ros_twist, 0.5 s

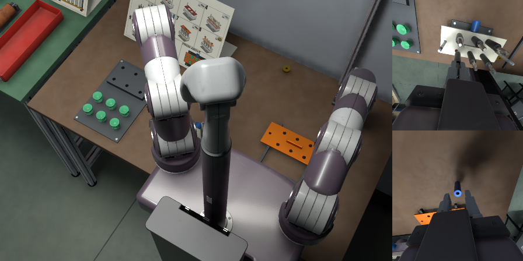R 562 -146 93, -1 0 -100, 0 -100 0, 36. L 203 320 207, 0 0 -100, 0 -100 0, 9. Base. Camera -373 -176 1573, 38 26 -89, 51 -86 -3

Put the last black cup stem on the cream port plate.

right_twist: {linear: {x: 0.000, y: 0.000, z: 0.000}, angular: {x: 0.00, y: 0.00, z: 0.00}}
right_gripper: {position: 0.036}
left_twist: {linear: {x: 0.000, y: 0.005, z: -0.008}, angular: {x: 0.00, y: 0.00, z: 0.00}}
left_gripper: {position: 0.000}
cmd_vel: {linear: {x: 0.000, y: 0.000}, angular: {z: 0.000}}
